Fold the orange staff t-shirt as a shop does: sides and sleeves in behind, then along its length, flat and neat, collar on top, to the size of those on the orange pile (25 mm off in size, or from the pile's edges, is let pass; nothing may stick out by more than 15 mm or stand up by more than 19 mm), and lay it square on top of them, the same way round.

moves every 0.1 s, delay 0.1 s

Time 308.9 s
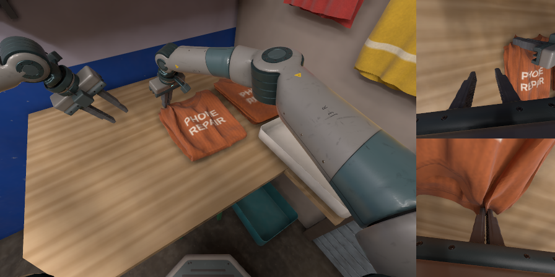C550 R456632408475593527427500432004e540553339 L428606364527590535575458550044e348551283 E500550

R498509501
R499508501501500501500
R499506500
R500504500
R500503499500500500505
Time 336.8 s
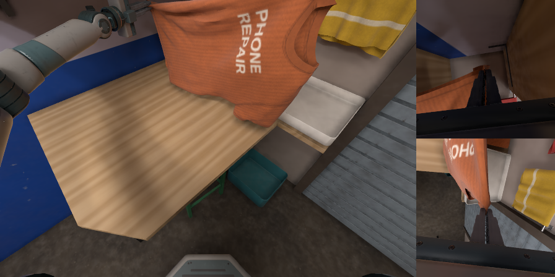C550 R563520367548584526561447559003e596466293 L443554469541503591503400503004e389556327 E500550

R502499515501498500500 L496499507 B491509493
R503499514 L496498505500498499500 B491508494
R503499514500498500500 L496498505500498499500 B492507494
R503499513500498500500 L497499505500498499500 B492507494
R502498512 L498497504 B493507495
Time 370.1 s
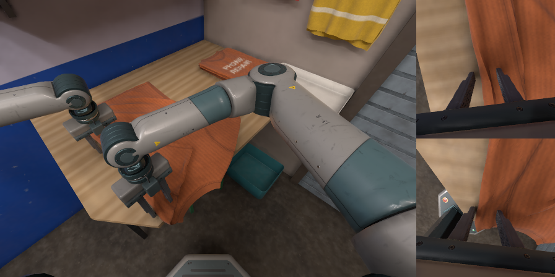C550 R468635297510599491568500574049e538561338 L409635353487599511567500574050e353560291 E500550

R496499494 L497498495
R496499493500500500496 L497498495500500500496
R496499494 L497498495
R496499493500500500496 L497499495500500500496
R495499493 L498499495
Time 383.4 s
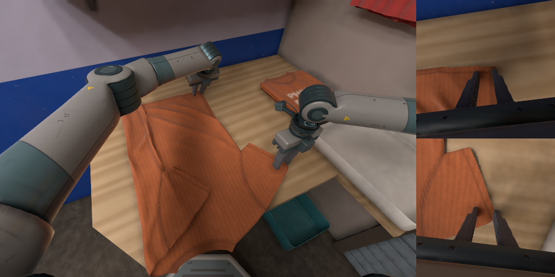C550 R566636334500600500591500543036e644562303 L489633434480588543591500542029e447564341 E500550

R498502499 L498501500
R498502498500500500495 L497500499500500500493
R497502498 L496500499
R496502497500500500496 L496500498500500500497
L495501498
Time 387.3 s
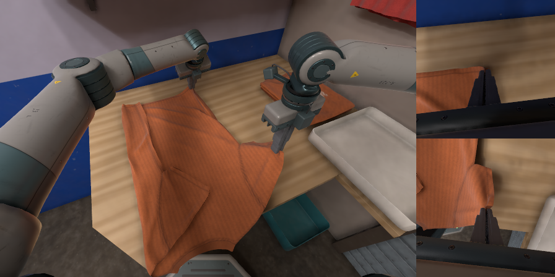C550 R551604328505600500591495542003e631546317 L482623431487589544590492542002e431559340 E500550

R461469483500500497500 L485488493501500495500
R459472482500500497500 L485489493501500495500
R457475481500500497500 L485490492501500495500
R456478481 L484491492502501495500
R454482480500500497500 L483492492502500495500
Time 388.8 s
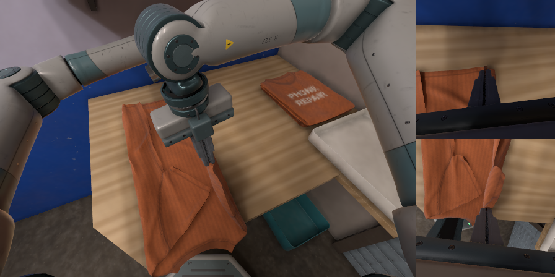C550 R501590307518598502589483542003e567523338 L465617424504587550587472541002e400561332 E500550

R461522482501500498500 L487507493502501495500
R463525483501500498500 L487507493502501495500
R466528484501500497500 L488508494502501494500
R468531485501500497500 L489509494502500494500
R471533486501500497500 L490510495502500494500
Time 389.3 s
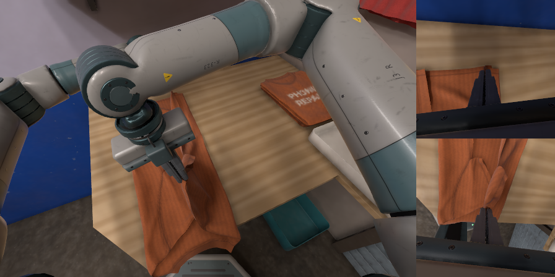C550 R486598301522598503588479542003e546527338 L459620421511585552585465539002e391564327 E500550

R475534488501501497500 L491511495502500494500
R478534489502501497500 L493512495502500494500
R482534491 L494511496502500495500
R485533492501500498500 L496511497502500495500
R489531493501500498500 L497510498502501495500
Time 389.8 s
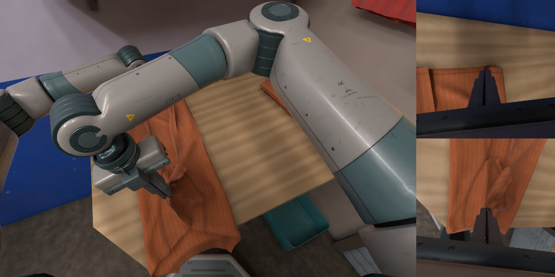C550 R476611297526596504588474541003e531534336 L456625420517583554582458539002e385569322 E500550

R492529495501500498500 L498509498502501496500
R494526496501500498500 L499508498502501496500
R496523497501500498500 L499507498502500497500
R498520498 L500506498501500497500
R499518498 L500506498501500497500
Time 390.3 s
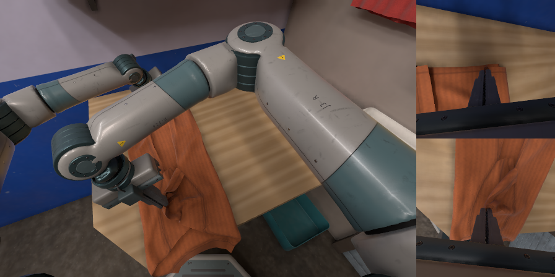C550 R473623295529595505587471541003e524541334 L455629420522580556580453537002e382572320 E500550

R500515498500500499500 L501504499
R500512499 L500503499
hold
R501503499 L501500499
R501501499501500500500
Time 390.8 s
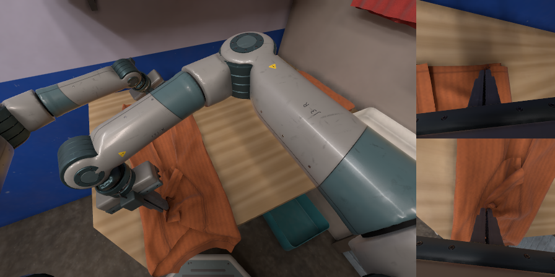C550 R472629295531595505586470540003e522545333 L454631419524579556579450537002e381574318 E500550

hold
hold
R501499499
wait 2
R502499499
R503499499 L502498499
hold
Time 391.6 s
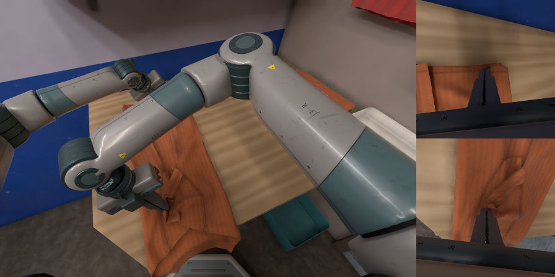C550 R472629295531595506586470540003e522545333 L454631420524579556579450537002e381574318 E500550

hold
hold
hold
R502499499500500499500 L500499499501500499500
R502500498501500498500 L499499499501500498500
R502500498501500497500 L496499498502500497500
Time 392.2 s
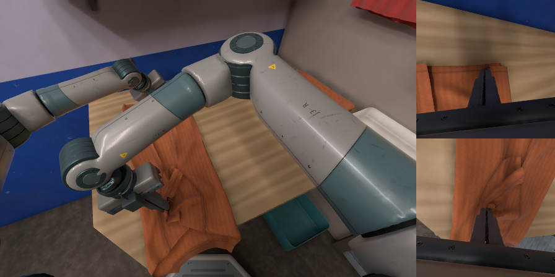C550 R473629295531595506586469540003e522545334 L455631420524579556579450536002e382574318 E500550

R502500497502500496500 L494498498502500496500
R502499497503500495500 L492498497502500495500
R502499497503500495500 L491498497502500495500
R503500497503500495500 L491499497502500495500
R503500497503500495500 L492499497503500495500
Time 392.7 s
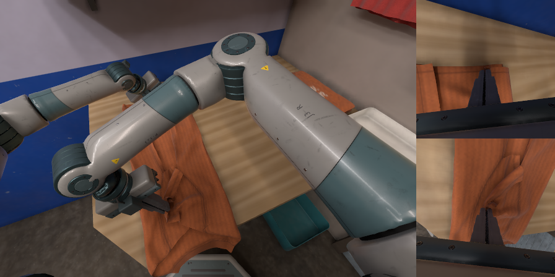C550 R473629294536593509584463539003e519544332 L452631419528576558576445535002e378576315 E500550

R503500497503500495500 L492499498503500495500
R503500496502500495500 L492499498503500495500
R502499496502500496500 L493498498502500496500
R502499497502500497500 L495498498502500496500
L497498498
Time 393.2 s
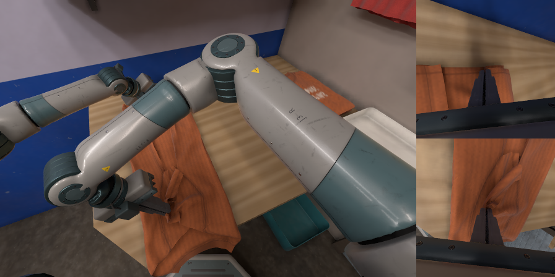C550 R474629293542590511582457538003e514544330 L449631419533572561572439533002e374577311 E500550

hold
hold
hold
L499499498500500501500
L497499497499500501500
L495499496499500502500
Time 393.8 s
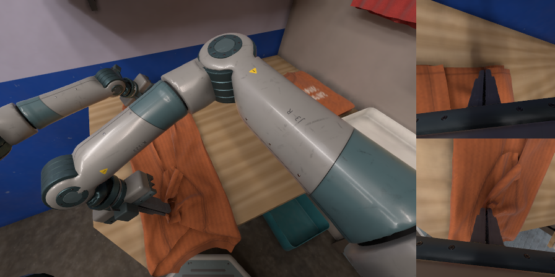C550 R474629293543590512581456538003e513544329 L448631418534572561571438533002e373578310 E500550

L493499496
L492499495499500502500
L492499495499500502500
L493499495499500502500
R501499499500500500517 L494499496499500502516
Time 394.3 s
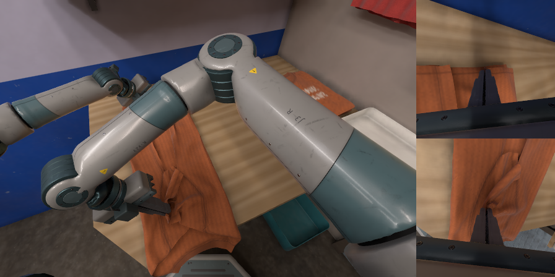C550 R474629293543590512581456538003e513544329 L445631417532573560573440534002e372577309 E500550

Re501509501 L497497497
R500499498 L499495498
hold
R500499499
R500499499
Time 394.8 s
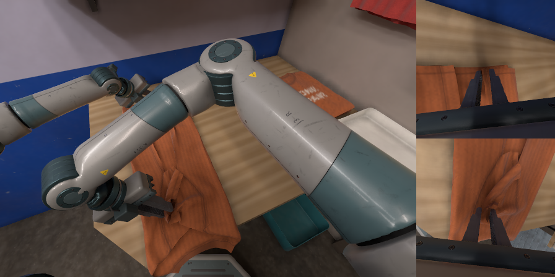C550 R474630293543590512581456538020e513546329 L443631416531574559574442534018e371576309 E500550

hold
R500499499499500501500 L500498499499500501500
R500500498499500503500 L500499498499500503500
R499501498498500505500 L499500498498500505500
R498501498497500508500 L498501497497500507500
R496502498495500510500 L497501497496500509500
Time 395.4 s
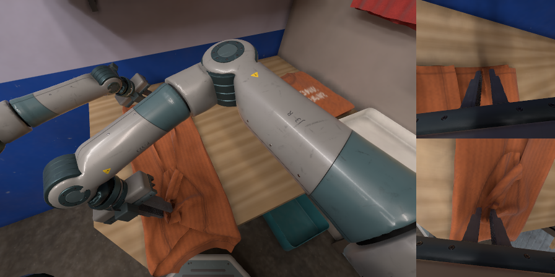C550 R474630293540591511583459539020e514547330 L443631416529576558575444535018e371575309 E500550

R495502498494500512500 L496502496495500511500
R495502498494500513500 L495502496494500513500
R494502498494500514500 L494501496494500514500
R494501497494500515500 L494501496494500514500
R493500497493500515500 L494500496494499514500
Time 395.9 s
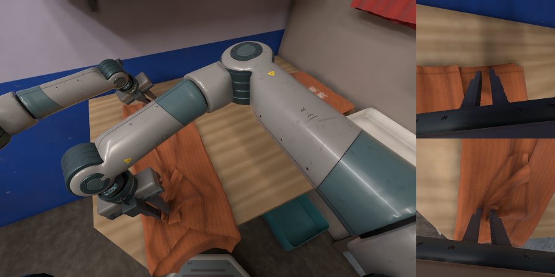C550 R471631292525597504588475541020e523549334 L441632415517583553583458538018e375572314 E500550

R494499497493500515500 L494500496494499514500
R494499498493500514500 L495499495493500514500
R494500498493500514500 L494499495493500514500
R494499498493500514500 L494499495493500514500
R493499498493500515500 L493499495494500514500
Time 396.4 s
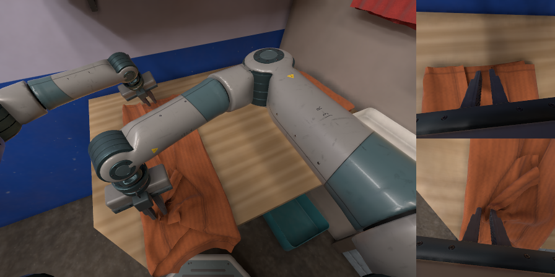C550 R469631292507600495590496542020e535553338 L438633414502589545588477541018e380568319 E500550

R493498497494500515500 L494498495494500514500
R490495496494500515500 L492495494494500514500
R488491496494500514500 L492491493494500513500
R489483497494500512500 L493484491495500511500
R491476498496500509500 L495477491496500509500
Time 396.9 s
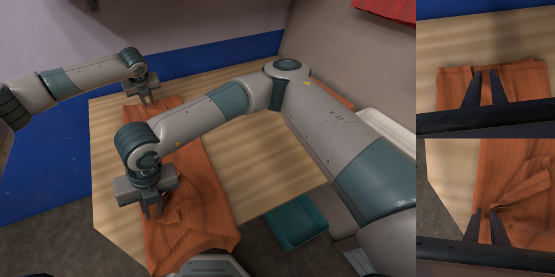C550 R465630290488598486589517542020e546560340 L435632412486591538591497542018e386564324 E500550

R495473500497500506500 L499474491497499506500
R499474501 L501474493e504485504
R502479502 L502479494e501487502
R504483503 L502484496
L501489497
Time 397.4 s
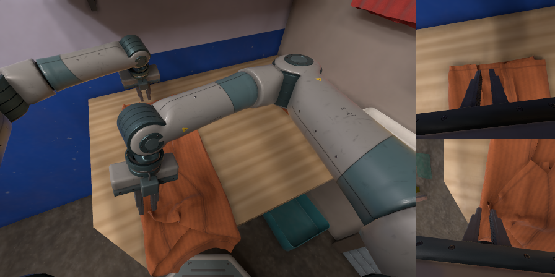C550 R463620291481597483588524541020e550557341 L435622409480591535590503543018e388558326 E500550

R502493501
hold
hold
hold
R505499499501500500540 L503499499499500500526
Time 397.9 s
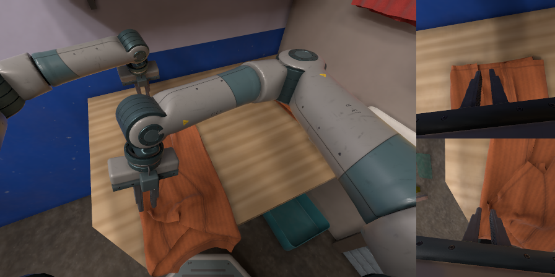C550 R464617292481597483588524541020e551555341 L435620409480591535590504543018e388555326 E500550

R510499500501500499540 L506499499
R517500502501500498535 L509499498497500500500
R523500503501500497500 L512499498496500501500
R530500504501500496500 L515499498495500501500
R536500505502500496500 L517500498494500501500
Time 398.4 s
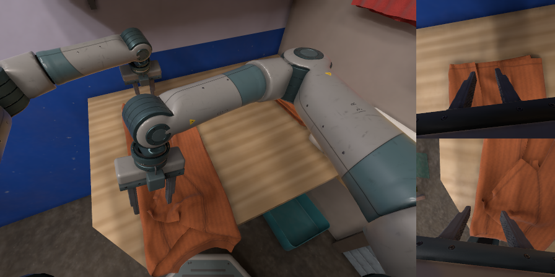C550 R468617292483597484588522541070e554554341 L437620409479592532590505543044e390555327 E500550

R539500505502500495500 L518500497493499501500
R541500505502500495500 L519501496492499501500
R541500504502500495500 L519501495492499501500
R541501504502500495500 L518502495492500500500
R541501503502500494500 L517502495492500500500
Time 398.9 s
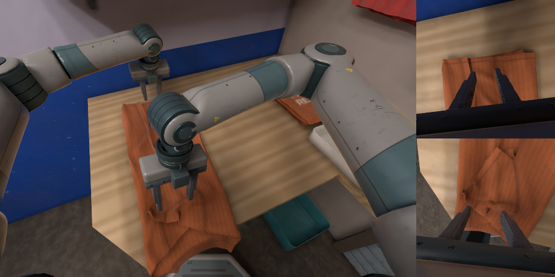C550 R483618295489598487590516542070e564552342 L443621408478595523590511543044e398555331 E500550

R540501503502500494500 L517503495492500500500
R540502503502500494500 L516504494492499501500
R540503503502500494500 L515504494492499501500
R541505502502500495500 L514505494493499501500
R542508501502500495500e532497496 L514506493495500501500
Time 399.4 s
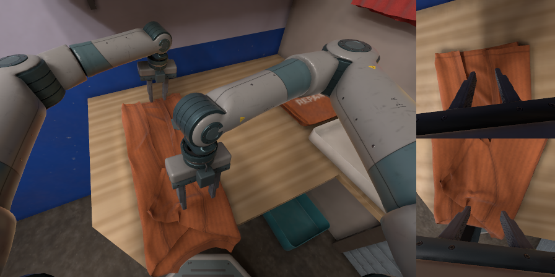C550 R498619296496599489590508542070e575550341 L449622406478597512590515542044e406555335 E500550

R542512500502500495500 L513508492497500501500
R540516500502500495500 L513511491
R532520499502500495500 L511514492
R523522499 L509515494
R513522499 L506513496
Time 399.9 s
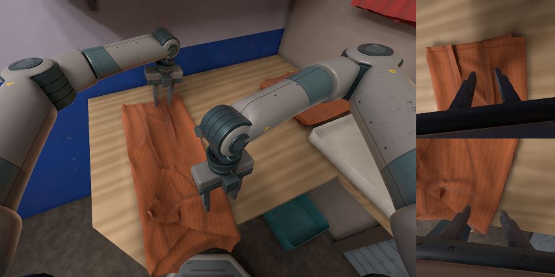C550 R512625297502600492591502542070e586552339 L454627404477597509589518541044e410558336 E500550

R507522499 L503512497
R504520499 L501509498
R502516499 L500507499
R502511500 L499504499
R502505500 L497501498
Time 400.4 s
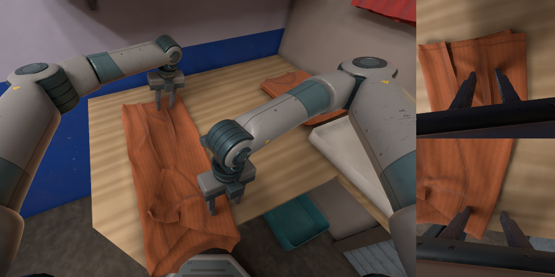C550 R515633297503600492591500542070e588558338 L455632403477597509589518541044e411560336 E500550

R504502501 L495500496
R506500502 L492499495
R508500502 L490499494
R509499503 L489499494
R510499503 L488499493
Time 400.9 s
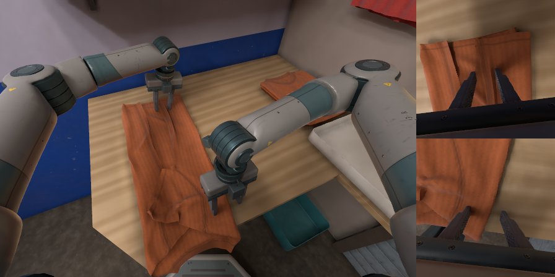C550 R517634298503600492591500542070e590559338 L452632402477597509589518541044e409561335 E500550

R510499504 L488499493
R510499504 L488499493
R510499504 L487499493
R509499503 L488499493
R509500503 L488498493
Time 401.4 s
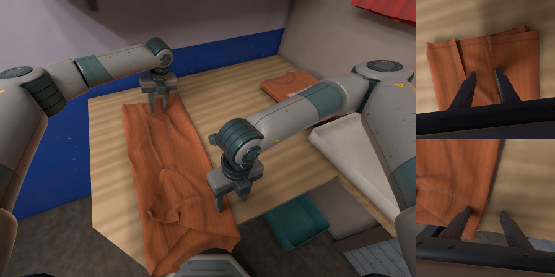C550 R520634299503600492591500542070e595559336 L448632400477597509589518541044e404561334 E500550

R510500503 L487498493
R510500504 L487499493
R509499503 L488499493
R509499503 L489499494
R507499502 L491499495
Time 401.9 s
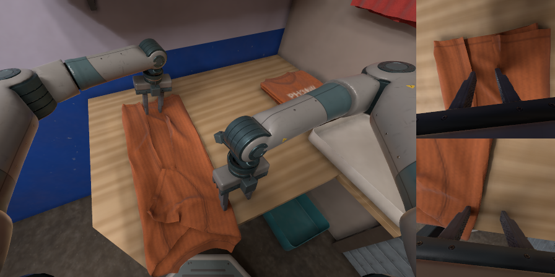C550 R524634301503600492591500542070e600558335 L443632398477597509589518541044e399561331 E500550

R505499502 L494499496
L496499497
R502499500
Re501495500
Le503497502
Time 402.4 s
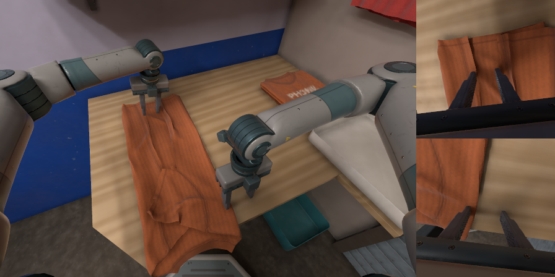C550 R525634302503600492591500542070e603558334 L441632397477597509589518541044e396561330 E500550

hold
hold
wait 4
R500500499
R499500499 L499499499
hold
